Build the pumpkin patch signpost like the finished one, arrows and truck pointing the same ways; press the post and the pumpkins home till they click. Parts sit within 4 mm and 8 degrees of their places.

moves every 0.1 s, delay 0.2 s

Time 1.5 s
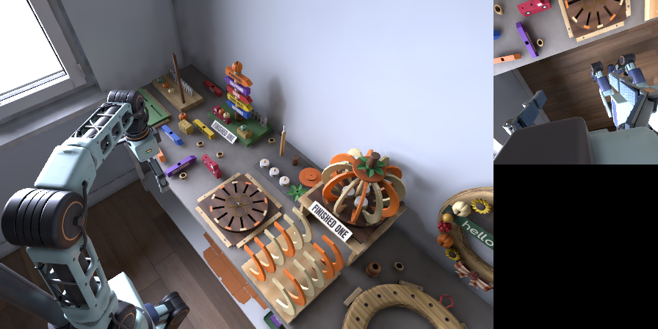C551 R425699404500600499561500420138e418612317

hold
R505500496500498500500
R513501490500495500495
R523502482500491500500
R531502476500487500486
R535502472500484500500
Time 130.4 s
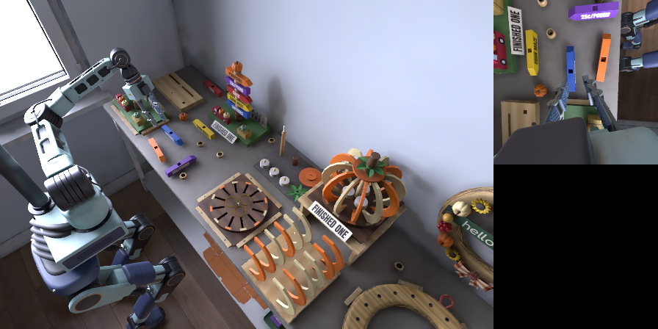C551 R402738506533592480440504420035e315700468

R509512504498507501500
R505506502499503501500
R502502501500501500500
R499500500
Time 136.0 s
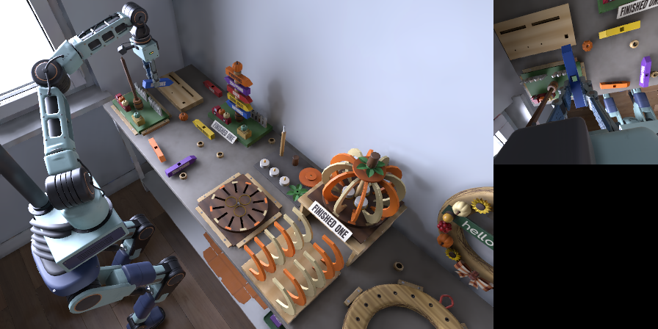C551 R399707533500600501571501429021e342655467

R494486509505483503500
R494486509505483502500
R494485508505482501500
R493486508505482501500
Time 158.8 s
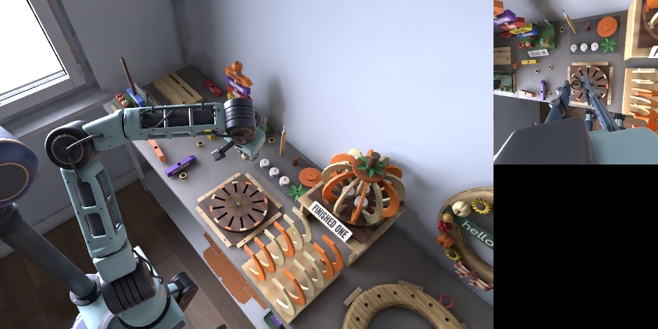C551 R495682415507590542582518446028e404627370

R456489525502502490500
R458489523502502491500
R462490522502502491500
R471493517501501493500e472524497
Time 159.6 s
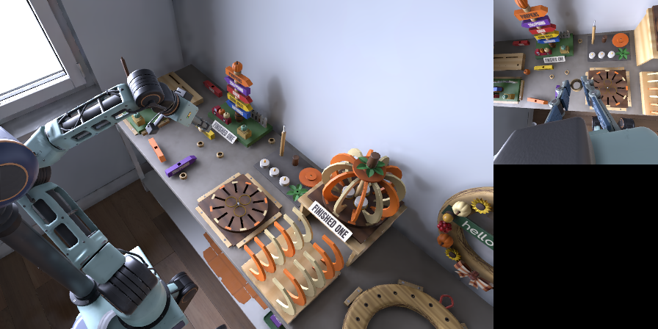C551 R461673434532583545582500442028e366649367

hold
hold
Re500508509
Re500516517
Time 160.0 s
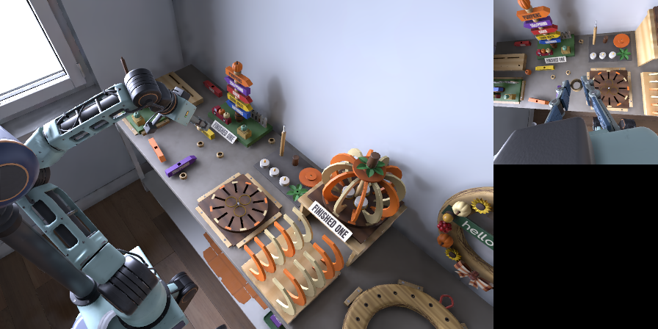C551 R460673435532583546582500442028e366649367

Re501517518
hold
hold
hold
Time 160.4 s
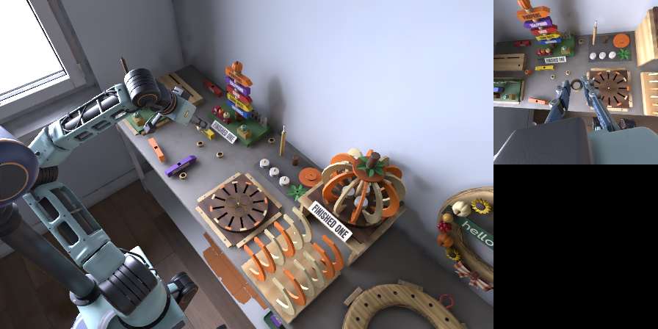C551 R460673435533583546582500442028e366654373

R500500500 B500501500
B500503500
B500505500
B500507500
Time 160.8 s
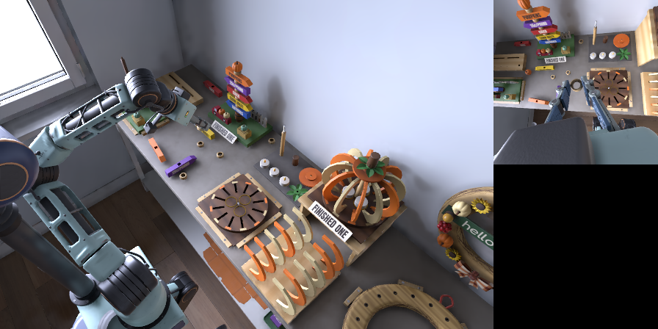C551 R460673435532583546582500442028e366654373

B500510500
B500513500
B500515500
B500517500
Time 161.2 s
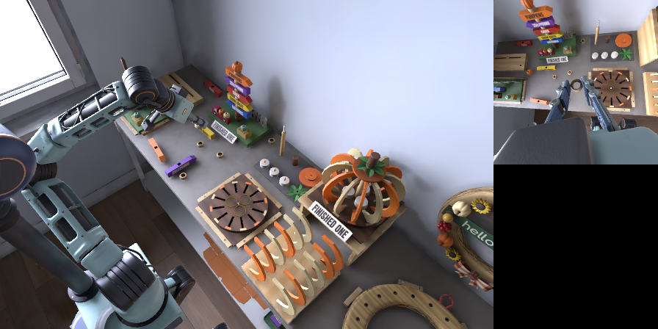C551 R458673438532583546582500442028e364654376

B500519500
B500521500
B500523499
B500525499
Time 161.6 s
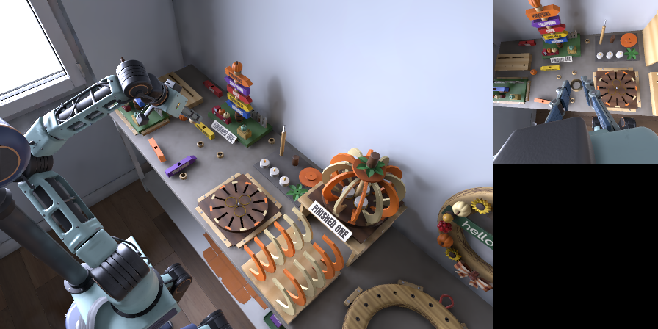C551 R453673444532583546582500442028e359654381

B500526500
B500529500
B500531500
B500532500
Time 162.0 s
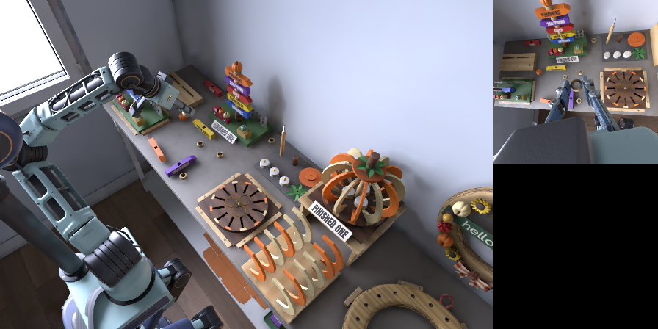C551 R445673452532583546582500442028e352654390

B500533500
B500534500
B500536500
B500536499
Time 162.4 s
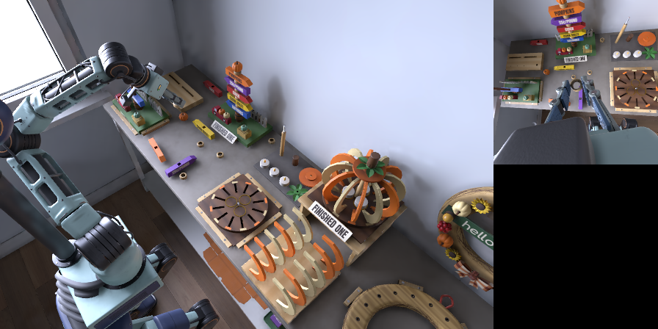C551 R436673463532583546582500442028e343654400

B500537499
B500539500
B500539500
B500539500
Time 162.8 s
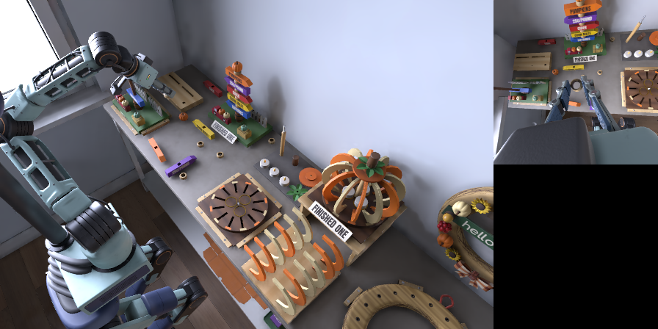C551 R426673475532583546582500442028e333654413

B500540500
B500539500
B500539499
B500540499
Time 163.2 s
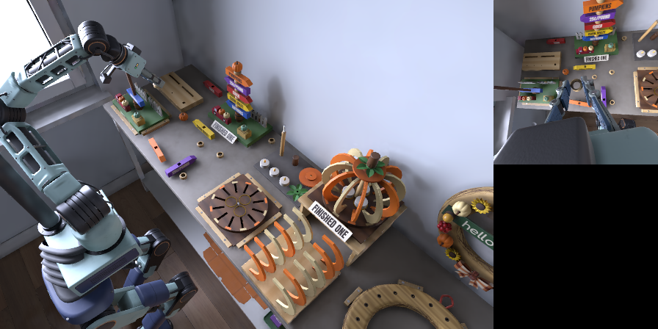C551 R415673489532583545582500442028e322654426

B500540500
B500539500
B500538500
B500537499
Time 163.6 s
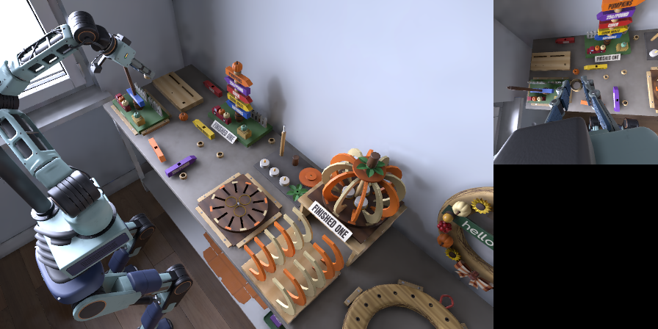C551 R404673502532583545581500442028e311654440

B500536499
B500535500
B500534500
B500533500
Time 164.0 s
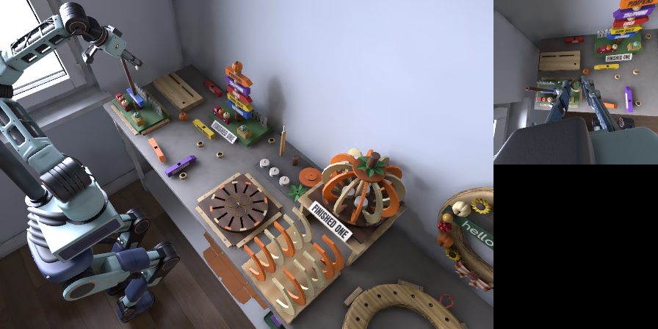C551 R393673515533583545581500442028e300654453

B500531500
B500530500
B500529500
B500527500
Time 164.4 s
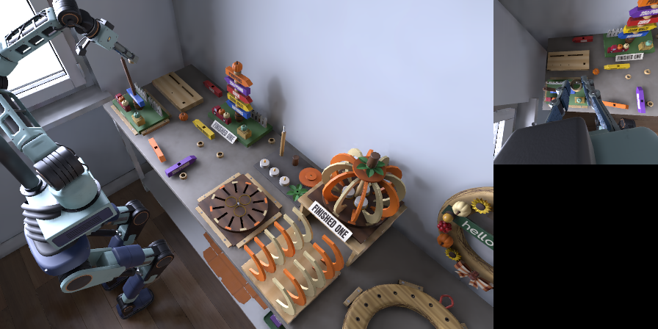C551 R384673526533583545581500442028e291654464

B500524499
B500523499
B500521500
B500518500
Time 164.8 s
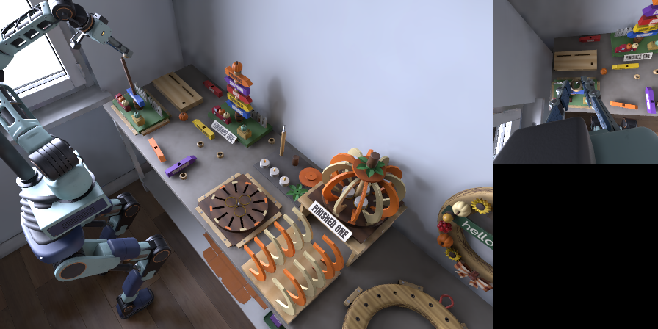C551 R377673535533583545581500442028e283654473

B500517500
B500515500
B500512500
B500510500
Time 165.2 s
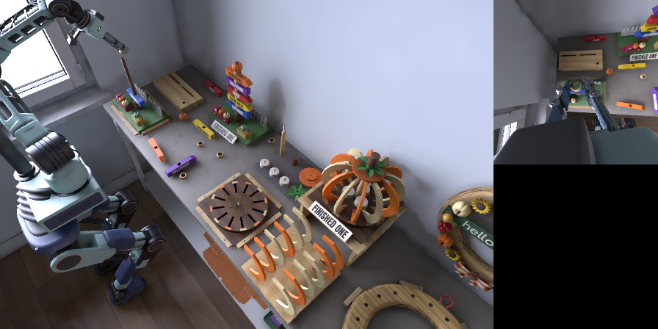C551 R372673541533583545581500442028e278654480

B500508500
B500505500
hold
hold
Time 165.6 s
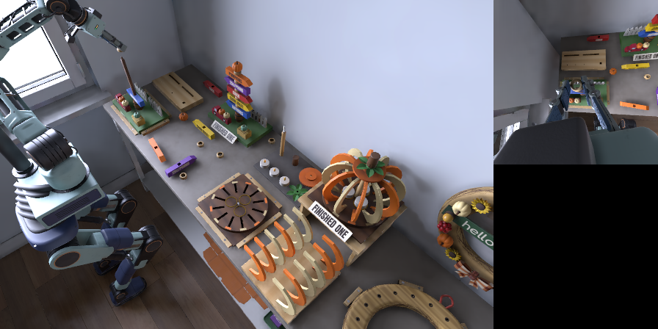C551 R369673544533583545581500442028e275654483

hold
hold
R498507500
R497513500
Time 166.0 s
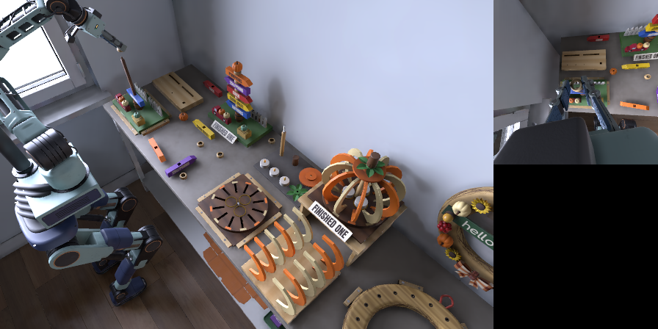C551 R369673544533583545581500442028e275654484

R496515501
R497512501
R498507500
R500502500500499500500
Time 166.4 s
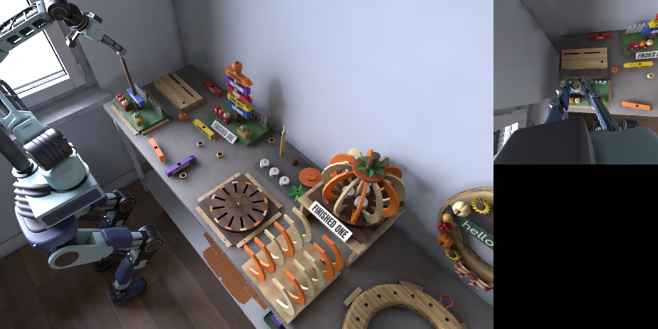C551 R368678545533583546581500442028e272657483

hold
hold
hold
hold
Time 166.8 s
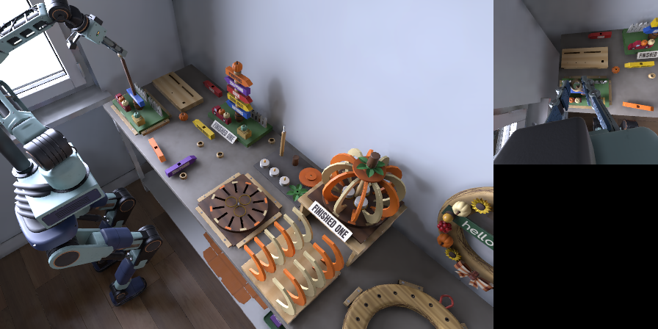C551 R368679545532583546582500442028e272657483

hold
R501505500
R502509500
R501508500
R500506500
R500504500
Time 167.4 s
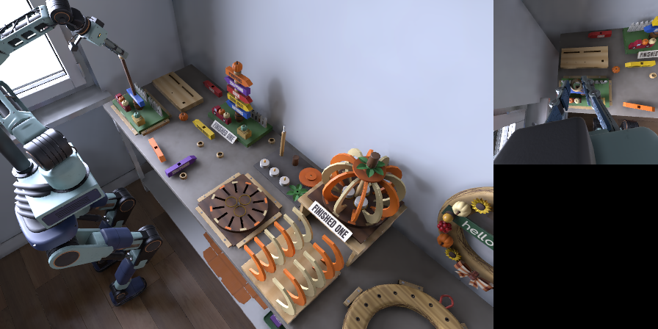C551 R368681545532583546582500442028e272658483

R500505500
R500507500
R500508500
R500506500
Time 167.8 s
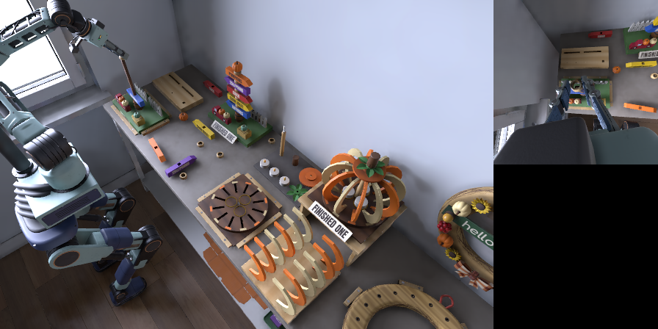C551 R368683545532583546582500442028e271658483

hold
hold
R500500500e501502503
R500494500
R500493498
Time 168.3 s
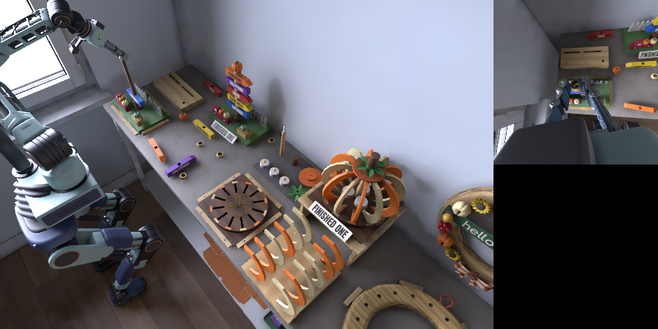C551 R368683545533582546582500442027e271659483

R500496496
R499501498
R500504499
R500506500
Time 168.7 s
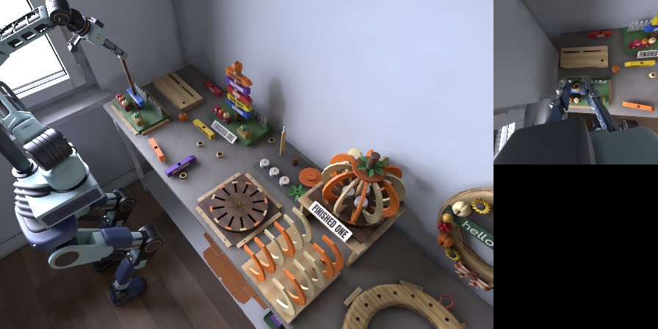C551 R368681544532583546582500442027e271658483

R500505500
R500505500
R500505500
hold
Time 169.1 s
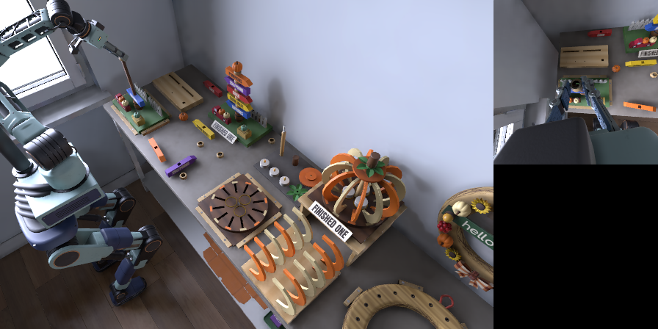C551 R368683544532583546582500442027e271659483

hold
hold
R501510499
R501522499
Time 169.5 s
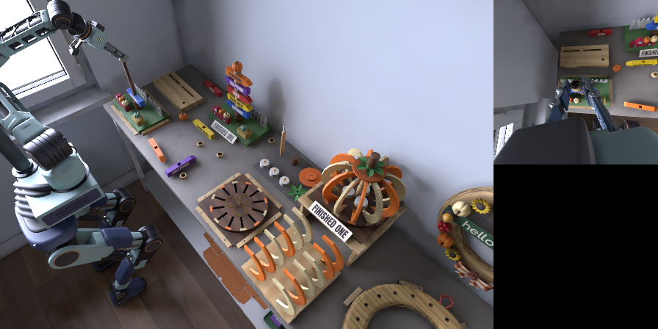C551 R368684544532583546582500442027e270659483

R501538500e492518503
R501552501e491524505
R500546500e492524505
R500545500e492529507
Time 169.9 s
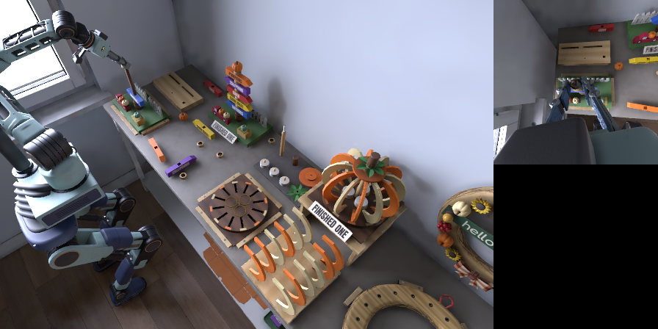C551 R368695544532583546582500442028e268663483

R501547501e493532508
R501546501e494534508
R501541501e495528505
R501536501e496523503
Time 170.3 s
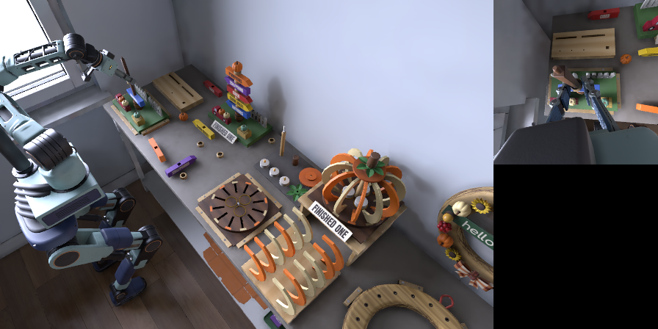C551 R368715544532583546582500443028e265675486

R500526500e497516501
R500518500e498509500
R500508500e499504500
Re501501501
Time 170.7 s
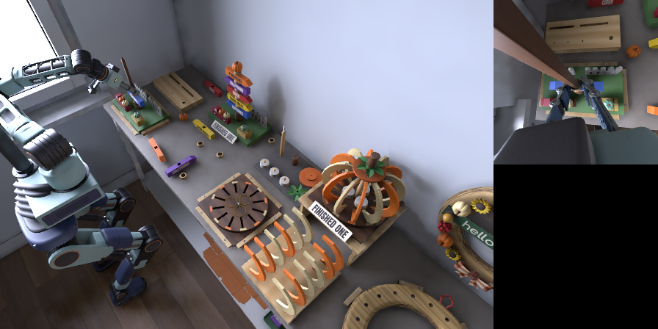C551 R368729544532583546582500442028e263685487

hold
hold
R500500500500500500500
hold
hold
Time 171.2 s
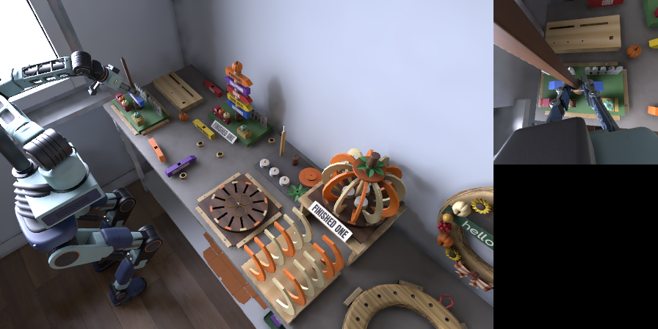C551 R368729543533582547582500443028e263686487

hold
hold
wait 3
R500500500500500500511
hold
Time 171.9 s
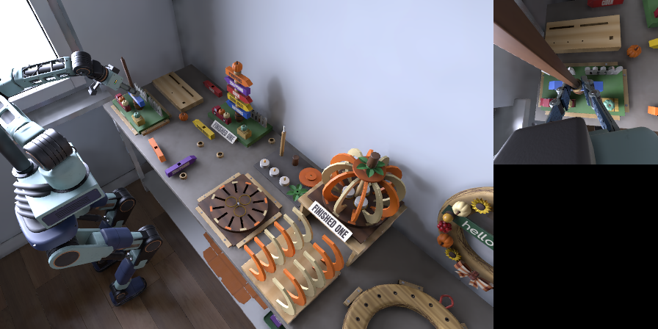C551 R368729543533582547582500443028e262686487

hold
hold
hold
hold
R497494495499500500500e499506500
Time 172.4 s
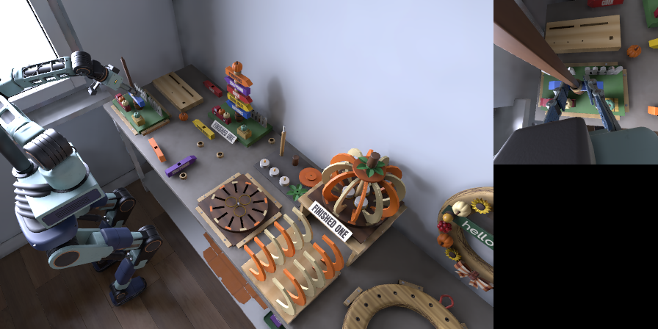C551 R368729543533582547582500443039e262686486

R493485490e499515501
R490474482498500500500e499518502
R490467475497499500500e499511502
R497469465494495498500e503494503
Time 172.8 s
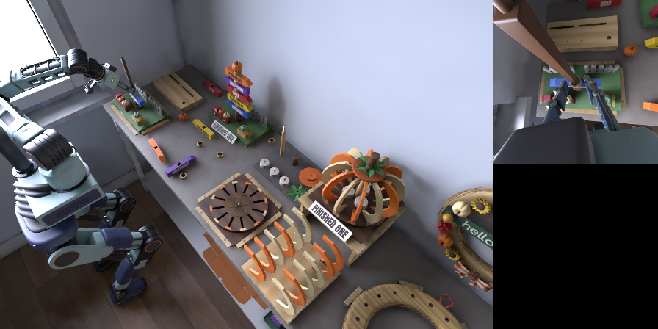C551 R366724540533583546582499443039e262689486

R505474456490491496500e506479503
R510478453488490496500e508471503
R511479451486489495497e510471503
R512481452486489496500
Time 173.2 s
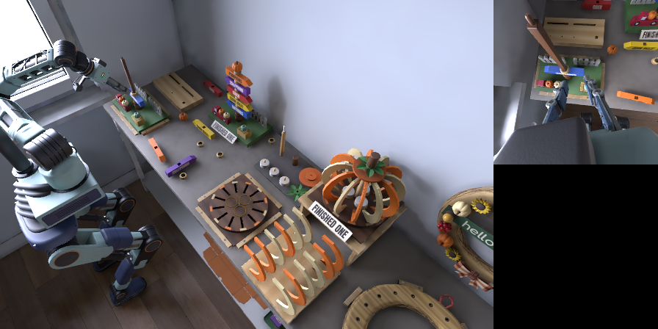C551 R366711524533586540586490451039e263688487

R514482453486489496500
R516485459485488496500
R518491467485488496500
R522497475485488497500e518479508
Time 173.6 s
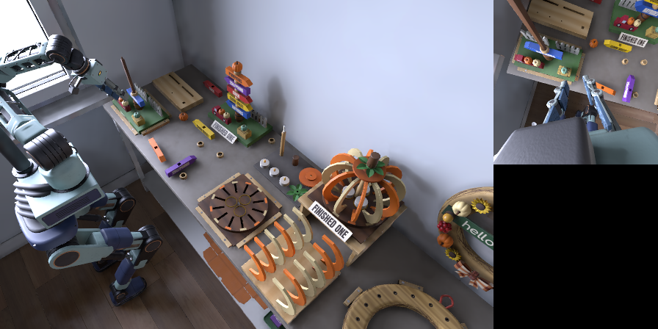C551 R371703503533590528592476469036e267674488

R525502482485488498500e520483511
R528508491486488498500e521485511
R529513498486487498497e522489513
R532518507487487498497e524495517
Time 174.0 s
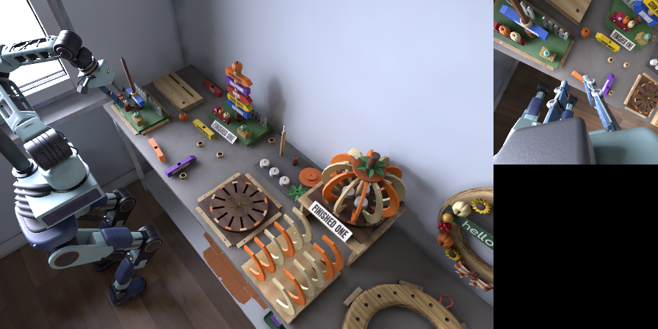C551 R381702494532594513595468493036e274664490

R534523513487488499500e527499519
R536527519487488500500e530502522
R537529523487487500500e532506523
R537529525488488500500e533510523
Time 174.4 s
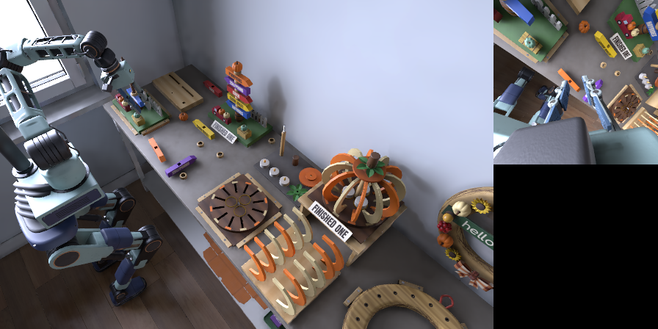C551 R396711497532595499593469518033e286660497

R536529525489488500500e534514522
R536529524489488501500e535517521
R537530525488488501500e538521521
R538530525488488502500e540522519
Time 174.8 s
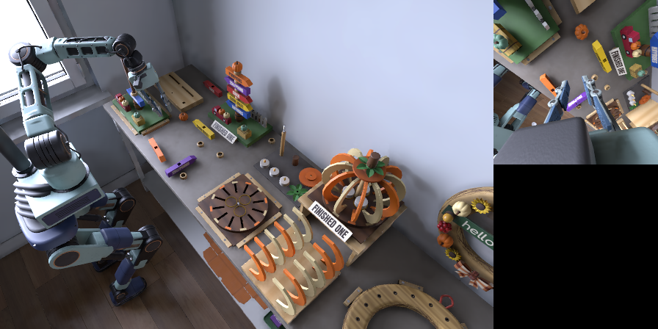C551 R412724508531594486589477540033e301664508

R536529524489488502500e540522516
R536528523490488502500e539523513
R532525521491490502500e536521509
R524519516493493502500e530518506
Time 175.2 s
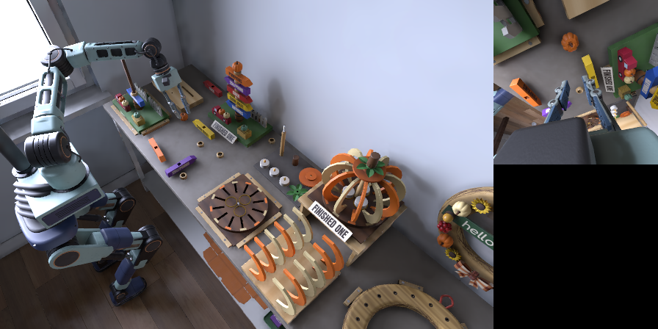C551 R428737518530591473580490559033e319673516

R516514512495495502500
R508507506
hold
R500499500501499499500
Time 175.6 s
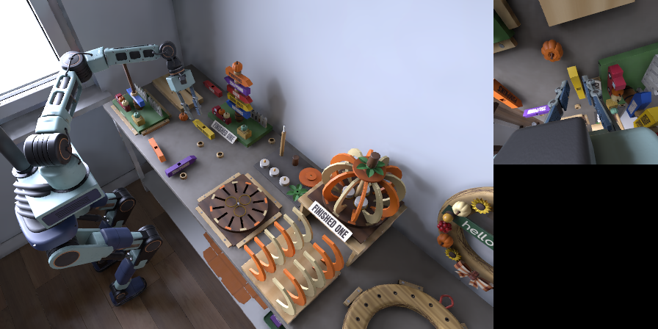C551 R437745525530589466575500567033e333681519

hold
hold
hold
R502505494500499499500
